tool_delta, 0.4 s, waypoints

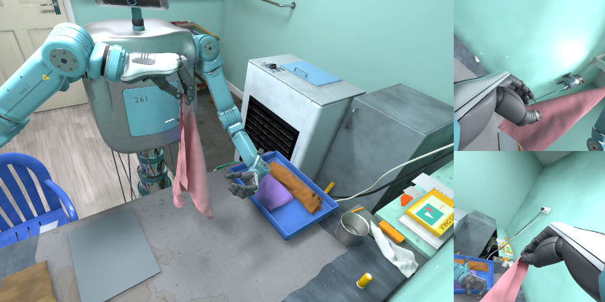R -61 270 502, 52 82 23, 84 -54 1, 0, tips 15 41 125, 21 49 125, 3 45 124. L 71 597 570, -84 -42 -34, -37 0 93, 29, tips 15 -25 124, 21 -69 126, 4 -68 125. Base. Camera 814, 6 64 77, 100 -9 0

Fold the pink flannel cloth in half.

R501499501501504493500t503525489i498483492m501493497 L500500500500500500501t500501500i500500500m500500500
